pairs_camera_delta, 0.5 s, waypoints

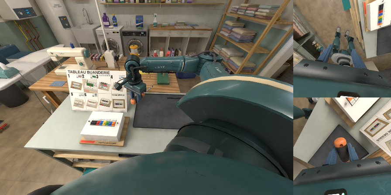R -60 11 573, -1 72 70, -80 -43 43, 33. L -332 109 146, 17 75 64, 62 -58 53, 60. Base. Head -45 44. Camera 625, 0 -72 -70

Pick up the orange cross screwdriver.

R: position x=-23 y=-1 z=-39 rotation rx=-0.5 ry=+32.2 rz=+31.0 grip=-32 | L: position x=+5 y=+10 z=+22 rotation rx=-6.1 ry=+1.9 rz=-14.9 grip=-20
